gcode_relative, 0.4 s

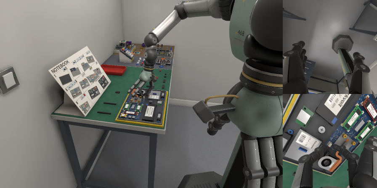R 427 -375 54, 15 15 -98, 91 36 20, 14, tips 0 -17 145, 23 98 133, 0 15 146, -23 101 130. L 397 360 359, 0 0 -100, 1 -100 0, 126, tips 0 76 145, 23 -74 147, 0 -74 147, -23 -74 147. Base. Camera 592 545 620, -13 -84 -52, -99 15 0

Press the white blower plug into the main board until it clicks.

T1 G91 G1 X1.8 Y0.2 Z2.0 A-3.4 B1.8 C14.8 S14.3
